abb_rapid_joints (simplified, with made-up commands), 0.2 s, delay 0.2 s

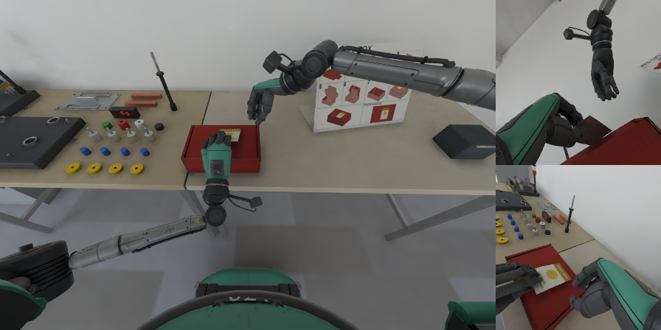R joints 101 41 -95 96 91 -46 31, 554 -23 963, -17 28 -94, 87 50 0, 16, tips 15 31 124, 21 62 126, 4 62 125, -12 62 122, -28 65 110. L joints 32 38 -72 114 -80 -72 103, 503 63 921, 96 -1 -28, -28 0 -96, 0, tips 15 -41 124, 21 -52 125, 5 -52 124, -13 -50 120, -28 -50 110. Torso joints 233. Base. Head 0 45. Camera 139 0 1276, 60 0 -80, 0 -100 0
T_ROB_R: MoveAbsJ [100.5,41.3,-94.6,95.9,91.0,-46.0,31.2], v10, fine, tool0;
T_ROB_R: g_MoveTo 16.2;
T_ROB_R: Set_thumb [14.7,31.3,124.2];
T_ROB_R: Set_index [21.1,62.4,125.6];
T_ROB_R: Set_middle [4.1,62.5,125.5];
T_ROB_R: Set_ring [-12.4,62.4,121.9];
T_ROB_R: Set_little [-27.5,64.8,109.7];
T_ROB_L: MoveAbsJ [31.6,38.0,-71.9,113.6,-79.9,-72.4,102.8], v10, fine, tool0;
T_ROB_L: g_MoveTo 0.0;
T_ROB_L: Set_thumb [15.5,-40.9,123.6];
T_ROB_L: Set_index [20.6,-52.1,124.8];
T_ROB_L: Set_middle [4.6,-51.5,124.5];
T_ROB_L: Set_ring [-12.6,-49.9,120.5];
T_ROB_L: Set_little [-27.6,-50.4,109.5];
Set_torso [233.2];
Set_base [0.0,0.0,0.0];
Set_head [0.1,45.0];

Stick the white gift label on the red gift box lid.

T_ROB_R: MoveAbsJ [100.8,33.4,-96.7,92.6,87.2,-44.1,37.7], v300, fine, tool0;
T_ROB_R: g_MoveTo 16.6;
T_ROB_R: Set_thumb [14.7,30.3,124.5];
T_ROB_R: Set_index [21.1,62.3,125.9];
T_ROB_R: Set_little [-27.6,64.7,109.6];
T_ROB_L: MoveAbsJ [31.6,38.0,-72.0,113.5,-79.9,-72.3,103.0], v10, fine, tool0;
T_ROB_L: Set_thumb [16.5,-51.0,120.0];
T_ROB_L: Set_index [19.9,-44.7,122.0];
T_ROB_L: Set_middle [4.8,-47.4,122.1];
T_ROB_L: Set_ring [-12.6,-49.8,120.4];
T_ROB_L: Set_little [-27.6,-51.2,109.5];
Set_torso [234.1];
